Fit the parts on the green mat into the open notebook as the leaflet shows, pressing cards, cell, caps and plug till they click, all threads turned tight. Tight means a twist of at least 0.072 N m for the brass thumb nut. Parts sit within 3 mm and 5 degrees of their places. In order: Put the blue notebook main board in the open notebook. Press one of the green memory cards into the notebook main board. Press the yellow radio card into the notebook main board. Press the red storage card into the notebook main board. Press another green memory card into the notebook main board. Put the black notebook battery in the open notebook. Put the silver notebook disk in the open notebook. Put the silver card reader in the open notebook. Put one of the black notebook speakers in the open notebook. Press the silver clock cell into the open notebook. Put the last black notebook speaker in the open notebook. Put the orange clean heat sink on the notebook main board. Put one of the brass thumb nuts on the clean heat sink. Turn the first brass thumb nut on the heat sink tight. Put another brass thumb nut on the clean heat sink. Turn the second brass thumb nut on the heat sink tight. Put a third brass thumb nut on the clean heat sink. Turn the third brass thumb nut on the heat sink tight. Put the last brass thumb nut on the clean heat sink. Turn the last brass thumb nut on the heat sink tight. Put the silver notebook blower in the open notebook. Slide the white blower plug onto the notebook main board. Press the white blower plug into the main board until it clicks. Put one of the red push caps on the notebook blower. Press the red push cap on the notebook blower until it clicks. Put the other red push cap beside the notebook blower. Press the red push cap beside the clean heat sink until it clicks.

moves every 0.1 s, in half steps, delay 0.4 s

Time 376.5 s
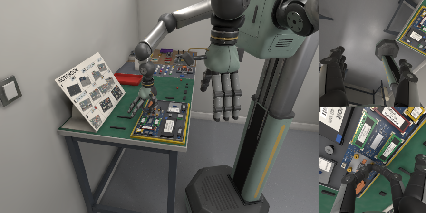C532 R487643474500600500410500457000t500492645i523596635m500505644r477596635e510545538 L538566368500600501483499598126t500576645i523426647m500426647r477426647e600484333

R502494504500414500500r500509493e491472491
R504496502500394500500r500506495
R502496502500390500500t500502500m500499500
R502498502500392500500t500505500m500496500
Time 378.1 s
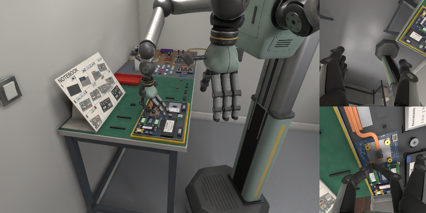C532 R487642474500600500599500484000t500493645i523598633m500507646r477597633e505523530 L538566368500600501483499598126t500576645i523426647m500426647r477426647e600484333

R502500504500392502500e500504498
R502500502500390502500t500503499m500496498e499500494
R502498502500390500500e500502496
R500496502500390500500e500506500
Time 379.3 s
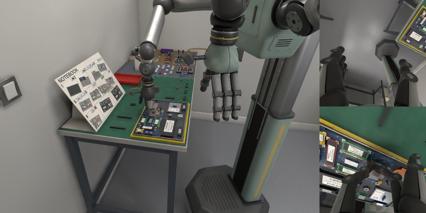C532 R487643474500600500473500596000t500493645i523591639m500507644r477591638e505525530 L538566368500600501483499598126t500576645i523426647m500426647r477426647e600484333

R504518502498612498500m500495500
R504518502498612498500t500503499
R504518502500614500500
R504518502500614500500e508532501
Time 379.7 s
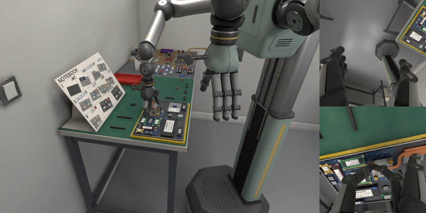C532 R487643474500600500550500587000t500493644i523591639m500507644r477591638e506532534 L538566368500600501483499598126t500576645i523426647m500426647r477426647e600484333

R502518502500614500500e508528501
R502518500500614500500
R502518502500614500500
R502518502500612500500
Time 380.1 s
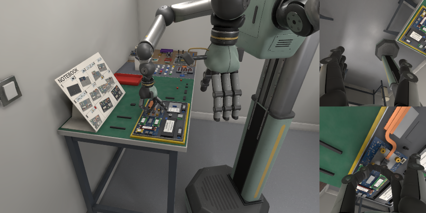C532 R487643474500600500598500521000t500493644i523591639m500507644r477591638e507538537 L538566368500600501483499598126t500576645i523426647m500426647r477426647e600484333

R500518502500612500500e510528501
R500518502500612500500e504512496
R500518502500614500500e502506496
R500518504500614500500e504512498
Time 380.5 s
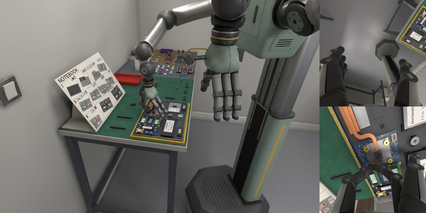C532 R487643474500600500581500441000t500493644i523591639m500506644r477591638e509544538 L538566368500600501483499598126t500576645i523426647m500426647r477426647e600484333

R500518504500612500500e504510498
R501518506500612500500e504512498
R501518506500612500500e502506498
R501518506500614500500e502508498
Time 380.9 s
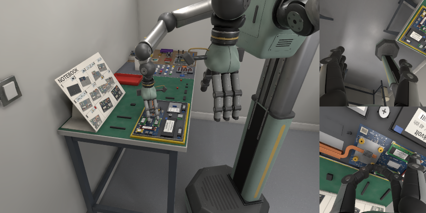C532 R487643474500600500510500401000t500492644i523591639m500506644r477591638e510545538 L538566368500600501483499598126t500576645i523426647m500426647r477426647e600484333

R503518506500604500500e502506498
R503518508500568500500e500502496
Re502506498
hold
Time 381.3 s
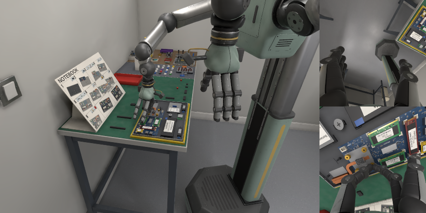C532 R487643474500600500434500425000t500492644i523591639m500505644r477591638e509544538 L538566368500600501483499598126t500576645i523426647m500426647r477426647e600484333

hold
R503504506i500504497
R503494506500494498500t500502499i500508494m500499501r500503498e494482497
R503492506500456500500t500498500i500506496m500502501r500508494e487464489
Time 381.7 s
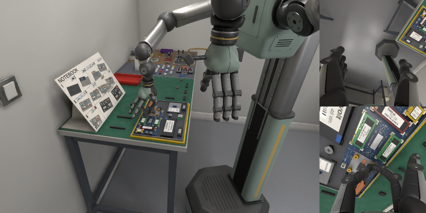C532 R487643474500600499410500457000t500492644i523591639m500505644r477591638e509544538 L538566368500600501483499598126t500576645i523426647m500426647r477426647e600484333

R502494504500414500500t500496500i500511491m500504501r500511492e489464489
R504496502500394500500i500507494r500509493
R504496502500390500500t500502500m500499500
R502498502500392500500t500505500m500496500
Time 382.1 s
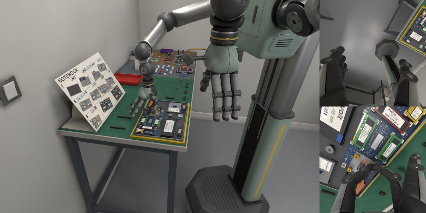C532 R487643474501600500413501451000t500492645i523594636m500507646r477592637e508540538 L537566368500600501483499598126t500576645i523426647m500426647r477426647e600484333

R500500502498390500500t500505500
R500500502498390500500t500501500m500499500
R500498502500390500500t500503499i500499501m500495498r500498501
R502498502500392500500t500504498i500497503m500494497r500496503
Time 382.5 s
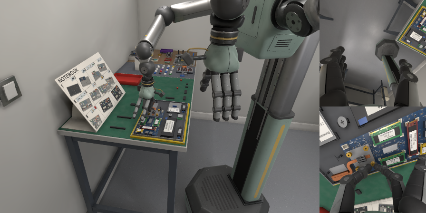C532 R487642474500600500474500403001t500490645i523602630m500509646r477602629e506534536 L538566368500600501483499598126t500576645i523426647m500426647r477426647e600484333

R502498500500390500500i500496504m500494498r500496504e496468480
R502498500498392502500i500496504r500494505
R502498502498390500500r500494505
R502500502500392500500i500498502
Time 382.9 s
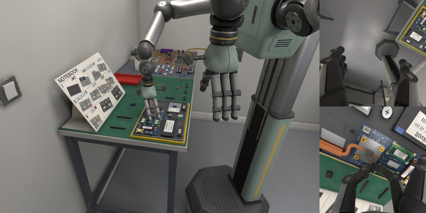C532 R487642474501600500555500416000t500492645i523602630m500507646r477601630e505529533 L538566368500600501483499598126t500576645i523426647m500426647r477426647e600484333

R500498502500392502500r500497502e498480480
R502498502500390500500i500499501r500498501e499494488
R502498502500392500500e500504496
R502500504500390500500t500503499m500496498r500498501e500504496
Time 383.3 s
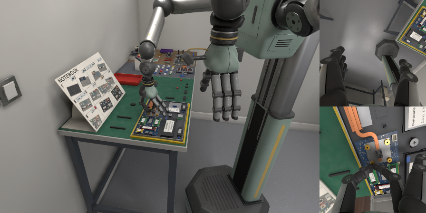C532 R487642474500600500599500485000t500492645i523597634m500506647r477595635e505522530 L538566368500600501483499598126t500576645i523426647m500426647r477426647e600484333

R500500504500390500500e502502500
R500500502498392500500e500504500
R502498502498390500500e500502500
R502498502500388500500e500504496
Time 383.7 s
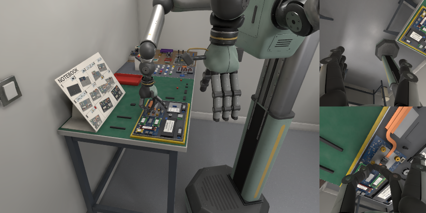C532 R487642474500600500578500563000t500492645i523596635m500506647r477592637e505521529 L538566368500600501483499598126t500576645i523426647m500426647r477426647e600484333

R502502502500398502500t500502498e499506494
R502512502500436500500e502520500
R500520502500486500500
R502520504498544500500m500497499
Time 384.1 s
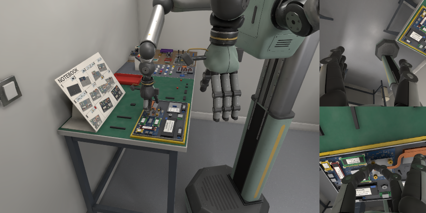C532 R487642474501600499506500600000t500492645i523596635m500507646r477591638e504521529 L538566368500600501483499598126t500576645i523426647m500426647r477426647e600484333

R504518502498588500500t500503499
R504516502500608498500
R504516502500612498500m500497501
R504516502500614500500t500504499
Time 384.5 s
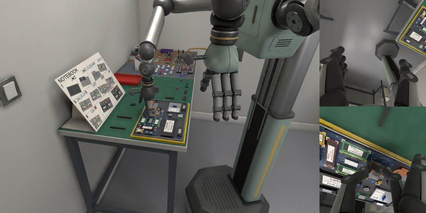C532 R487643474500600500474500596000t500491644i523596635m500505644r477591638e505524530 L538565368500600501483499598126t500576645i523426647m500426647r477426647e600484333

R504516502500612500500
R504516502500614498500
R502516502498612498500m500496501
R502516502500610500500e506524501
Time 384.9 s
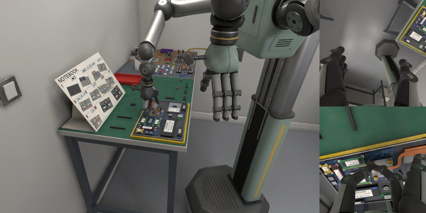C532 R487643474500600500549500587000t500492644i523596635m500505644r477591638e506532534 L538566368500600501483499598126t500576645i523426647m500426647r477426647e600484333

R502516500500612500500e506522497
R502516500500612500500
R502516502500612500500
R500518502500612500500
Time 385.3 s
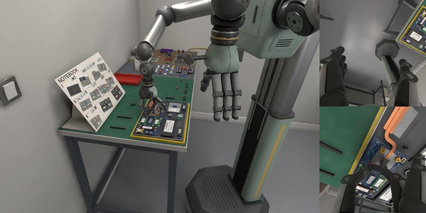C532 R487643474500600500598500521000t500492644i523596635m500505644r477591638e507538536 L538566368500600501483499598126t500576645i523426647m500426647r477426647e600484333

R500518502500614500500
R500516504500614500500e504514498
R500516504500612500500e500502496
R500518504500612500500e502506496
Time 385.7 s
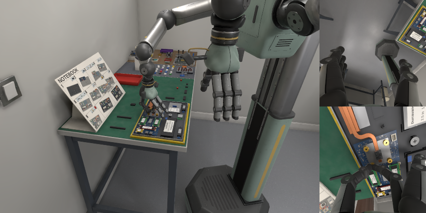C532 R487643474500600500581500442000t500491645i523596635m500505644r477591638e509543538 L538566368500600501483499598126t500576645i523426647m500426647r477426647e600484333

R501516506500614500500e504512498
R501516506502614500500e504510496
R501516506502614500500e501506494
R503516508500614500500e502508498
